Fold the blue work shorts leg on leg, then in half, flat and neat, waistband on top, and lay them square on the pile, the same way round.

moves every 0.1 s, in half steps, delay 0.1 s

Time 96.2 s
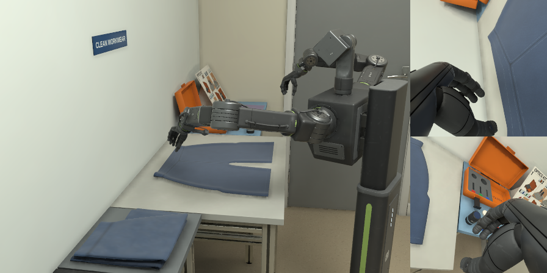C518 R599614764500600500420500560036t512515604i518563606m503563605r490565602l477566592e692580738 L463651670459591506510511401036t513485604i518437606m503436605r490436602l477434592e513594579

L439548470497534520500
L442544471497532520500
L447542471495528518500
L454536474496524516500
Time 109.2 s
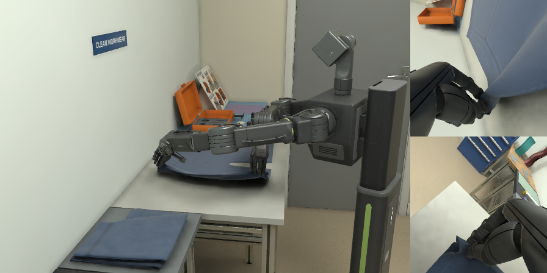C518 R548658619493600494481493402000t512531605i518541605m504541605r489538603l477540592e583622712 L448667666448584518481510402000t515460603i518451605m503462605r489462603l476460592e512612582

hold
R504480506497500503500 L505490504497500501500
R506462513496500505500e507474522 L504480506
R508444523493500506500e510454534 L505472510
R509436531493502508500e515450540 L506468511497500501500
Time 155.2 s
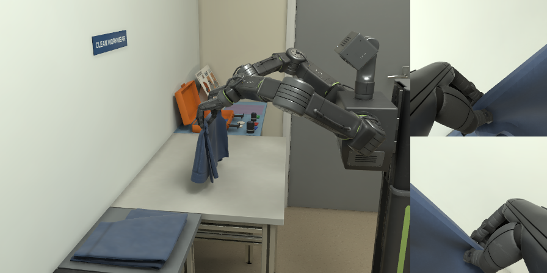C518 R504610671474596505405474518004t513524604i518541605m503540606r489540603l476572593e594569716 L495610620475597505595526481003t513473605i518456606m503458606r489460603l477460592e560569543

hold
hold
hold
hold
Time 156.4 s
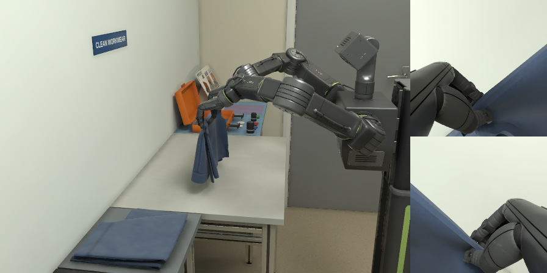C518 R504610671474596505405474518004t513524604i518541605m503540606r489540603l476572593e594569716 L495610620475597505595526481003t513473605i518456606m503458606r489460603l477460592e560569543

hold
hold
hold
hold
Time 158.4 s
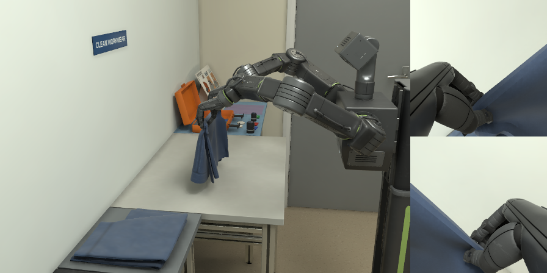C518 R504610669474596505405474518004t513524604i518541605m503540606r489540603l476572593e593569711 L495610618475597504595526481003t513473605i518456606m503458606r489460603l477460592e559569539

B500539500
B500547500
B500553500
B500558500
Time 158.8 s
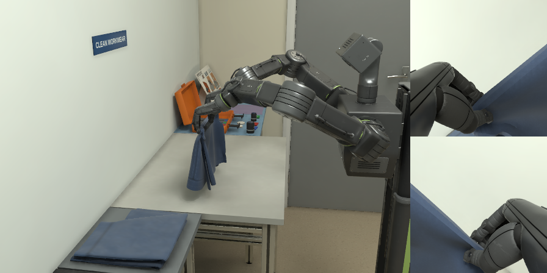C518 R500610650474596505405474518004t513524604i518541605m503540606r489540603l476572593e589569692 L491610599475597505595526481003t513473605i518456606m503458606r489460603l477460592e555569519

B500563500
B499565500
B499566500
B500565501
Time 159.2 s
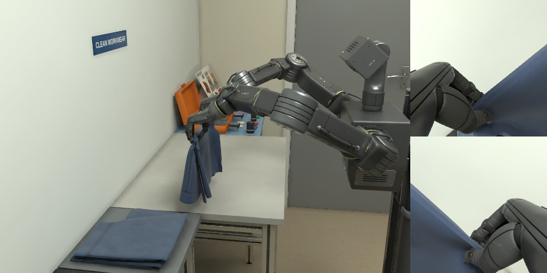C518 R495610622474596505405474518004t513524604i518541605m503540606r489540603l476572593e584569664 L486610571475597505595526481003t513473605i518456606m503458606r489460603l477460592e550569491

B500563500
B500559500
B500554500
B500548500
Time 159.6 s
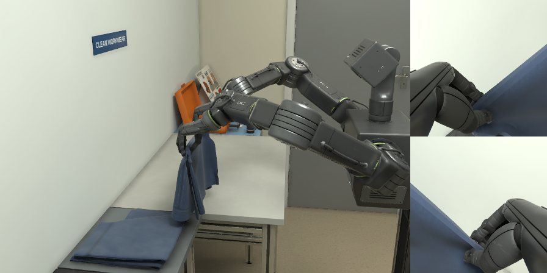C518 R489610592474596506405474518004t513524604i518541605m503540606r489540603l476572593e579569638 L480610541475597505595526481003t513473605i518456606m503458606r489460603l477460592e545569465

B500541500
B500532500
B500522500
B500513500
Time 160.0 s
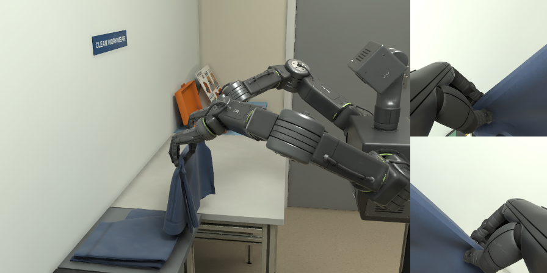C518 R486610577474596506405474518004t513524604i518541605m503540606r489540603l476572593e576569624 L477610526475597505595526481003t513473605i518456606m503458606r489460603l477460592e542569451

B501507500
B506511500
B514524500
B521536500
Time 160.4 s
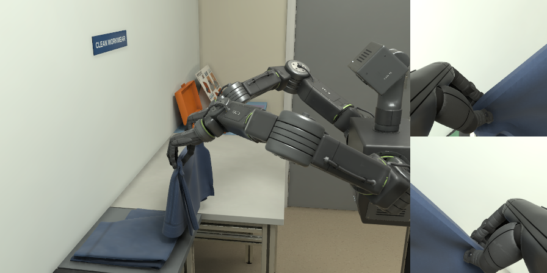C518 R484610575474596505405473519004t513524604i518541605m503540606r489540603l476572593e572569618 L475610524474597504595526481003t513473605i518456606m503458606r489460603l477460592e538569445

B524543500
B525545500
B522540500
B516530500
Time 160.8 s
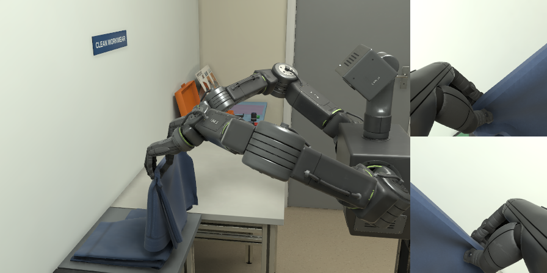C518 R469611557474597506405474518004t513524604i518541605m503540606r489540603l476572593e558569602 L460611506475597505595526481003t513473605i518456606m503458606r489460603l477460592e524569429

B509516500
hold
hold
hold
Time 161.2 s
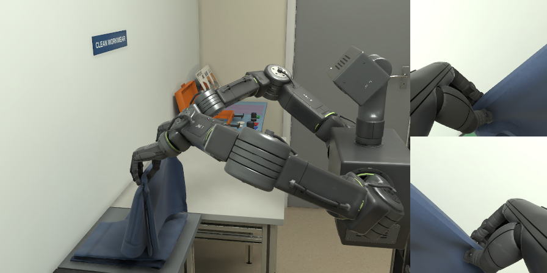C518 R466610553474596505405473518004t513524604i518541605m503540606r489540603l476572593e556569599 L457610502474597505595526481003t513473605i518456606m503458606r489460603l477460592e521569425

hold
hold
hold
hold
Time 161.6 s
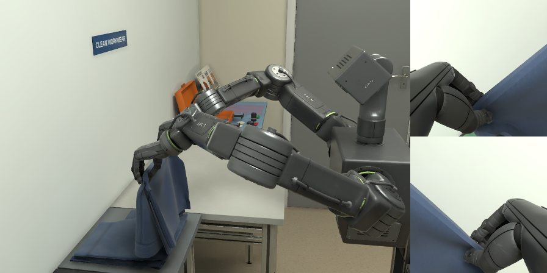C518 R465610553474596505405474518004t513524604i518541605m503540606r489540603l476572593e555569598 L456610501475597505595526481003t513473605i518456606m503458606r489460603l477460592e521569425

hold
hold
hold
hold
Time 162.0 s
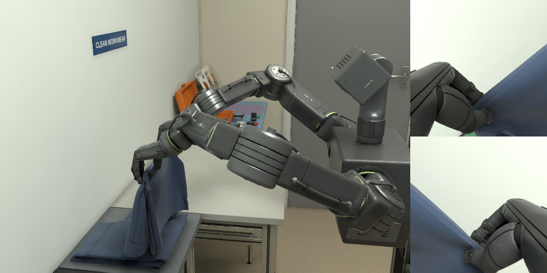C518 R466610553474596505405474518004t513524604i518541605m503540606r489540603l476572593e555569598 L457610502475597505595526481003t513473605i518456606m503458606r489460603l477460592e521569425

hold
hold
hold
hold
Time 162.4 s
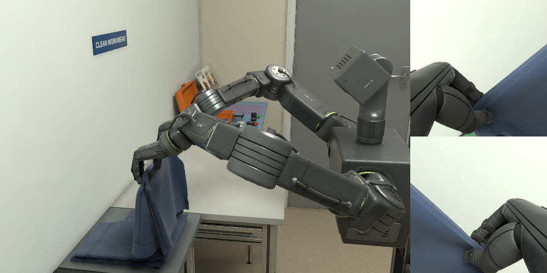C518 R466610553474596505405474518004t513524604i518541605m503540606r489540603l476572593e555569598 L456610502475597505595526481003t513473605i518456606m503458606r489460603l477460592e521569425

hold
hold
hold
hold
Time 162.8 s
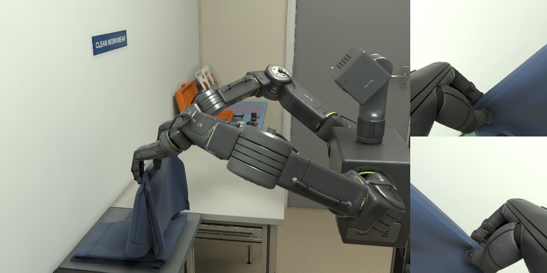C518 R466610553474596505405474518004t513524604i518541605m503540606r489540603l476572593e555569598 L456610502475597505595526481003t513473605i518456606m503458606r489460603l477460592e521569425

hold
hold
hold
hold
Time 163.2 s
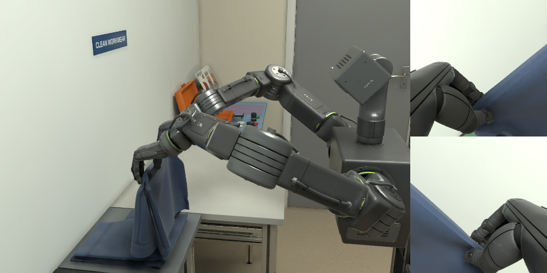C518 R466610553474596505405474518004t513524604i518541605m503540606r489540603l476572593e555569598 L456610502475597505595526481003t513473605i518456606m503458606r489460603l477460592e521569425

hold
hold
hold
hold
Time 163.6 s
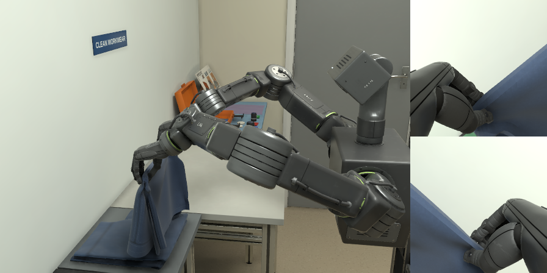C518 R466610553474596505405474518004t513524604i518541605m503540606r489540603l476572593e555569598 L456610502475597505595526481003t513473605i518456606m503458606r489460603l477460592e521569425

hold
hold
hold
hold
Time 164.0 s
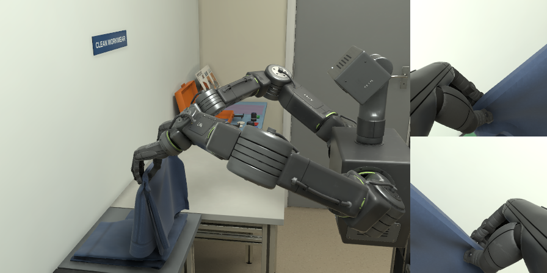C518 R466610553474596505405474518004t513524604i518541605m503540606r489540603l476572593e555569598 L456610502475597505595526481003t513473605i518456606m503458606r489460603l477460592e521569425

hold
hold
hold
hold
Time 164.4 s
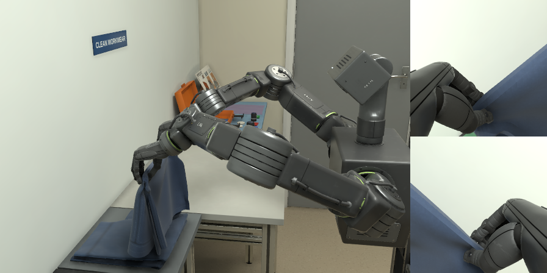C518 R466610553474596505405474518004t513524604i518541605m503540606r489540603l476572593e555569598 L456610502475597505595526481003t513473605i518456606m503458606r489460603l477460592e521569425

hold
Li497524487
hold
hold
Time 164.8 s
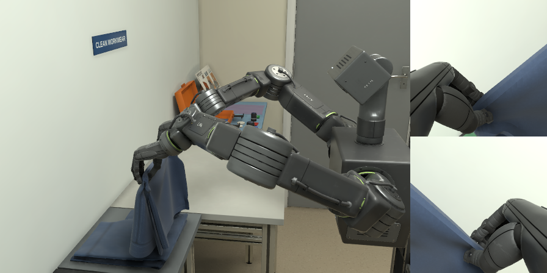C518 R466610553474596505405474518004t513524604i518541605m503540606r489540603l476572593e555569598 L456610502475597505595526481003t513473605i518456606m503458606r489460603l477460592e521569425

hold
hold
hold
hold
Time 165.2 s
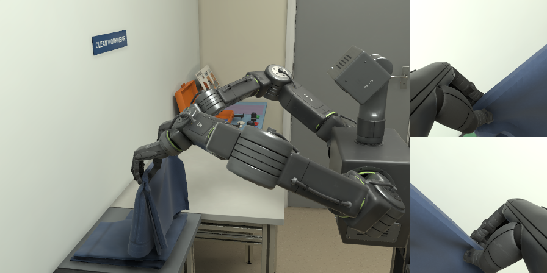C518 R466610553474596505405474518004t513524604i518541605m503540606r489540603l476572593e555569598 L456610502475597505595526481003t513473605i518456606m503458606r489460603l477460592e521569425

hold
hold
hold
hold
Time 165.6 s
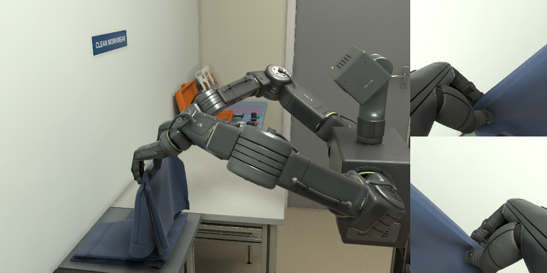C518 R466610553474596505405474518004t513524604i518541605m503540606r489540603l476572593e555569598 L456610502475597505595526481003t513473605i518456606m503458606r489460603l477460592e521569425

hold
hold
hold
hold
hold
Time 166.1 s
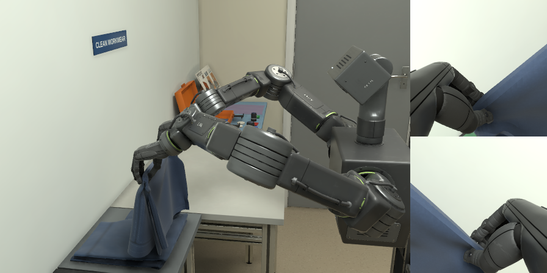C518 R466610553474596505405474518004t513524604i518541605m503540606r489540603l476572593e555569598 L456610502475597505595526481003t513473605i518456606m503458606r489460603l477460592e521569425

hold
hold
hold
hold
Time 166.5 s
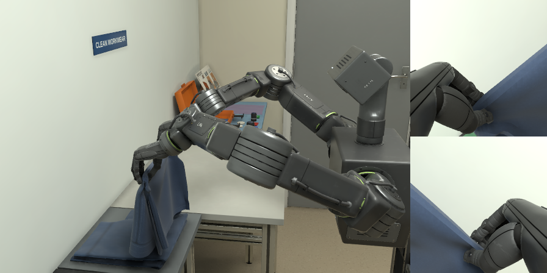C518 R466610553474596505405474518004t513524604i518541605m503540606r489540603l476572593e555569598 L456610502475597505595526481003t513473605i518456606m503458606r489460603l477460592e521569425

hold
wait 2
R495498502501500503500 L495498502501500503500
R486500503500500504500 L486500503500500504500
R478500507502500507500 L478500507502500507500
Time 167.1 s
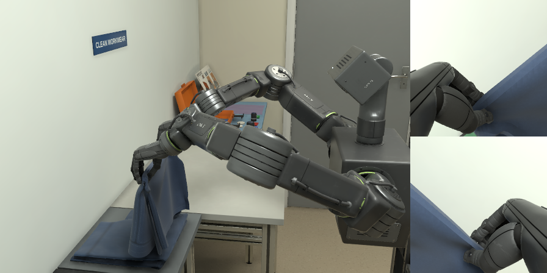C518 R464610553473596506406472518004t513524604i518541605m503540606r489540603l476572593e555569598 L455610502473596505594527481003t513473605i518456606m503458606r489460603l477460592e521569426

R471500508502500507500 L471500508502500507500
R469500509501500509500 L467498509501500509500
R464500510501500509500 L464498510503500510500
R462500511503500510500 L462500511503500510500
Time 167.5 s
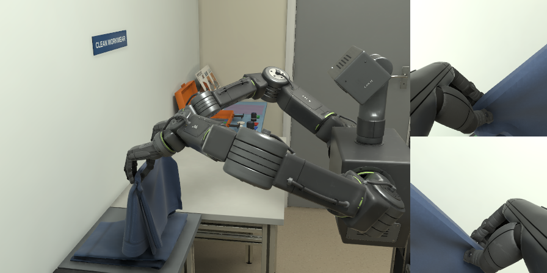C518 R458611555469595506407468518004t513524604i518541605m503540606r489540603l476572593e553571597 L449611504469595506593531481003t513473605i518456606m503458606r489460603l477460592e519571428

R459500512502500511500 L459500512502500511500
R456500513502500511500 L457500511502500511500
R454500514501500513500e480512486 L454500513504500512500e487512529
R452500514503500514500 L453500512503500514500
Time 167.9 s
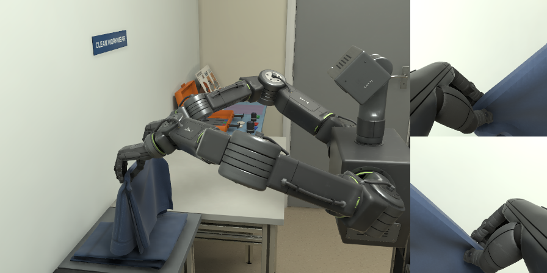C518 R452611557464593507409464518004t513525604i518541605m503540606r489540603l476572593e550573595 L443611506465593507592536482003t513473605i518456606m503458606r489460603l477460592e517573432

R452500514503500514500 L452500514503500514500
R452500514503500514500 L452500514503500514500
R449502515501500513500 L449500515503500514500
R449500515503500514500 L447500514503500514500
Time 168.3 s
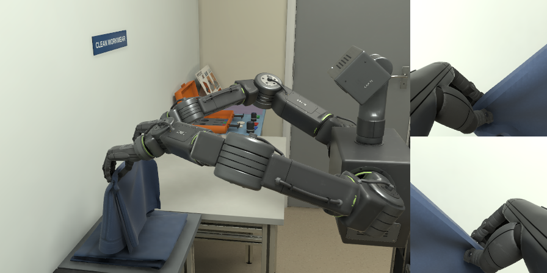C518 R442611559457590508412456517003t513525604i518541605m503541606r489540603l476572593e547576593 L433611508458590508589543482003t513473605i518456606m503458606r489460603l477460592e515575436

R449502515503500514500 L447500514503498514500
R449500515503500514500 L450500513503500514500
R449502515501500513500 L450500513503500514500e487524540
R450500513501500513500e472522472 L452500514503500514500e488524543
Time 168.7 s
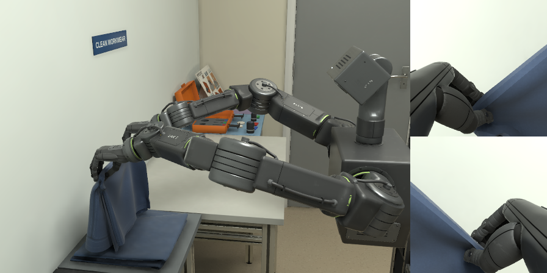C518 R433612562451587509415450516003t513525604i518541605m503541607r489540603l476572593e543580590 L424612511452587509586549483003t513472604i518456606m503458606r489460603l477460592e513579442

R452500514501500513500 L452500514503500514500e488526543
R454500513503500514500 L454500513503500514500e488528543
R456500513503500514500 L455500511504500512500
R459500512504500512500 L457500511504498512500
